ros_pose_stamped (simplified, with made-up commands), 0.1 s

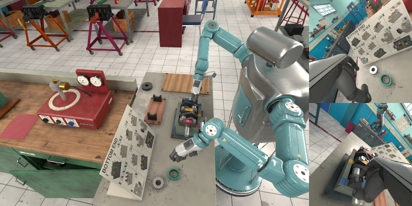R 402 -64 130, 0 0 -100, 42 91 0, 7, tips 17 30 107, 18 60 109, 6 43 74. L 508 385 202, 0 0 -100, -95 -31 0, 31, tips 16 -15 108, 16 -79 109, 6 -44 74. Base. Camera 561 781 938, 9 -71 -70, -100 -6 -7
right_pose: {position: {x: 0.4022, y: -0.0635, z: 0.1305}, orientation: {x: 0.216, y: 0.976, z: 0.000, w: 0.001}}
right_gripper: {position: 0.0070}
right_thumb: {thumb_x: 0.0174, thumb_y: 0.0295, thumb_z: 0.1066}
right_index: {index_x: 0.0184, index_y: 0.0597, index_z: 0.1089}
right_middle: {middle_x: 0.0062, middle_y: 0.0433, middle_z: 0.0742}
left_pose: {position: {x: 0.5079, y: 0.3847, z: 0.2022}, orientation: {x: 0.811, y: -0.586, z: -0.001, w: 0.002}}
left_gripper: {position: 0.0313}
left_thumb: {thumb_x: 0.0160, thumb_y: -0.0150, thumb_z: 0.1078}
left_index: {index_x: 0.0159, index_y: -0.0791, index_z: 0.1086}
left_middle: {middle_x: 0.0062, middle_y: -0.0435, middle_z: 0.0742}
base: {forward: 0.0000, left: 0.0000, turn_left: 0.000}

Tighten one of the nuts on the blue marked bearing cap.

right_pose: {position: {x: 0.4012, y: -0.0647, z: 0.1295}, orientation: {x: 0.292, y: 0.956, z: -0.004, w: 0.002}}
right_gripper: {position: 0.0000}
right_thumb: {thumb_x: 0.0184, thumb_y: 0.0385, thumb_z: 0.1026}
right_index: {index_x: 0.0204, index_y: 0.0507, index_z: 0.1029}
right_middle: {middle_x: 0.0062, middle_y: 0.0433, middle_z: 0.0712}
left_pose: {position: {x: 0.5079, y: 0.3842, z: 0.2025}, orientation: {x: 0.811, y: -0.586, z: -0.001, w: 0.001}}
left_gripper: {position: 0.0310}
left_thumb: {thumb_x: 0.0160, thumb_y: -0.0149, thumb_z: 0.1079}
left_index: {index_x: 0.0156, index_y: -0.0786, index_z: 0.1088}
base: {forward: 0.0001, left: 0.0000, turn_left: 0.000}
